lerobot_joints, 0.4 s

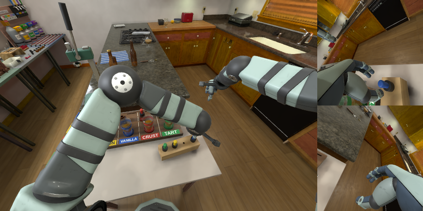R joints 129 16 50 77 52 -10 -27, 637 -133 251, 0 1 -100, 100 1 0, 46, tips 12 10 104, 20 68 106, 6 68 106, -9 34 55. L joints 124 -8 61 100 52 9 3, 474 -96 137, 0 0 -100, -96 27 0, 40, tips 13 -13 104, 20 -65 105, 6 -66 105, -8 -34 55. Torso joints 746. Base. Camera 134 16 641, 68 16 -71, 22 -98 0
{"right_j1.pos": 129.1, "right_j2.pos": 16.2, "right_j3.pos": 50.5, "right_j4.pos": 77.0, "right_j5.pos": 51.7, "right_j6.pos": -10.2, "right_j7.pos": -26.5, "right_grip.pos": 57, "right_thumb_x.pos": 12.3, "right_thumb_y.pos": 10.0, "right_thumb_z.pos": 104.3, "right_index_x.pos": 20.0, "right_index_y.pos": 68.2, "right_index_z.pos": 105.6, "right_middle_x.pos": 5.8, "right_middle_y.pos": 68.4, "right_middle_z.pos": 105.8, "right_ring_x.pos": -8.6, "right_ring_y.pos": 33.7, "right_ring_z.pos": 55.3, "left_j1.pos": 124.2, "left_j2.pos": -8.4, "left_j3.pos": 60.9, "left_j4.pos": 99.5, "left_j5.pos": 52.5, "left_j6.pos": 9.2, "left_j7.pos": 2.7, "left_grip.pos": 50, "left_thumb_x.pos": 12.5, "left_thumb_y.pos": -12.8, "left_thumb_z.pos": 104.2, "left_index_x.pos": 20.4, "left_index_y.pos": -65.3, "left_index_z.pos": 104.9, "left_middle_x.pos": 5.6, "left_middle_y.pos": -65.8, "left_middle_z.pos": 105.3, "left_ring_x.pos": -8.1, "left_ring_y.pos": -33.9, "left_ring_z.pos": 55.1, "t1.pos": 745.6, "forward.pos": 0.0, "left.pos": 0.0, "turn_left.pos": 0.0}

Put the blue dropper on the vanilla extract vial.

{"right_j1.pos": 129.1, "right_j2.pos": 16.2, "right_j3.pos": 50.5, "right_j4.pos": 76.8, "right_j5.pos": 51.7, "right_j6.pos": -10.2, "right_j7.pos": -26.6, "right_grip.pos": 57, "right_thumb_x.pos": 12.2, "right_thumb_y.pos": 10.0, "right_thumb_z.pos": 104.4, "right_index_x.pos": 20.0, "right_index_y.pos": 68.9, "right_index_z.pos": 105.6, "right_middle_x.pos": 5.7, "right_middle_y.pos": 68.3, "right_middle_z.pos": 105.8, "right_ring_x.pos": -8.6, "right_ring_y.pos": 33.8, "right_ring_z.pos": 55.1, "left_j1.pos": 122.6, "left_j2.pos": -9.0, "left_j3.pos": 59.6, "left_j4.pos": 99.2, "left_j5.pos": 51.7, "left_j6.pos": 10.8, "left_j7.pos": 2.7, "left_grip.pos": 49, "left_thumb_x.pos": 12.1, "left_thumb_y.pos": -12.6, "left_thumb_z.pos": 104.2, "left_index_x.pos": 20.4, "left_index_y.pos": -65.4, "left_index_z.pos": 104.9, "left_middle_x.pos": 5.6, "left_middle_y.pos": -65.5, "left_middle_z.pos": 104.5, "left_ring_x.pos": -8.3, "left_ring_y.pos": -34.1, "left_ring_z.pos": 54.3, "t1.pos": 745.6, "forward.pos": -0.1, "left.pos": -0.1, "turn_left.pos": 0.0}
